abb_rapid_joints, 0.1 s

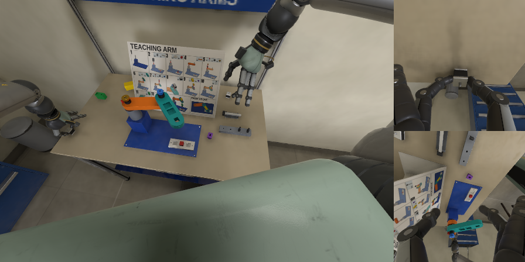R joints 126 58 -118 109 -67 33 -34, 503 -236 1111, 0 41 -91, -100 1 0, 76, tips 0 -47 145, 23 103 129, 0 46 147, -23 103 129. L joints 88 45 -122 53 -57 1 78, 640 567 849, 14 28 -95, -90 44 -1, 23, tips 0 23 145, 23 -101 130, 0 -18 147, -23 -101 130. Torso joints 772. Base. Camera 121 -14 1482, 49 -11 -86, -22 -98 0
T_ROB_R: MoveAbsJ [126.0,58.1,-117.9,109.0,-66.6,33.3,-33.5], vmax, fine, tool0;
T_ROB_R: g_MoveTo 76.0;
T_ROB_R: Set_thumb [0.0,-47.5,145.1];
T_ROB_R: Set_index [23.0,102.8,129.0];
T_ROB_R: Set_middle [0.0,46.3,146.7];
T_ROB_R: Set_ring [-23.0,102.5,129.1];
T_ROB_L: MoveAbsJ [88.5,45.0,-122.4,52.6,-56.9,0.8,77.7], vmax, fine, tool0;
T_ROB_L: g_MoveTo 23.4;
T_ROB_L: Set_thumb [0.0,22.9,144.8];
T_ROB_L: Set_index [23.0,-101.5,130.2];
T_ROB_L: Set_middle [0.0,-18.3,146.5];
T_ROB_L: Set_ring [-23.0,-101.2,130.2];
Set_torso [771.8];
Set_base [0.0,0.0,0.0];

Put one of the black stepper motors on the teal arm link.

T_ROB_R: g_MoveTo 76.1;
T_ROB_R: Set_thumb [0.0,-47.3,145.0];
T_ROB_R: Set_index [23.0,102.8,129.1];
T_ROB_R: Set_middle [0.0,46.7,146.8];
T_ROB_L: MoveAbsJ [88.5,44.9,-122.4,52.6,-57.0,0.8,77.6], vmax, fine, tool0;
T_ROB_L: g_MoveTo 7.5;
T_ROB_L: Set_thumb [0.0,6.3,138.8];
T_ROB_L: Set_index [23.0,-95.3,135.4];
T_ROB_L: Set_middle [0.0,5.3,135.7];
T_ROB_L: Set_ring [-23.0,-95.0,135.3];
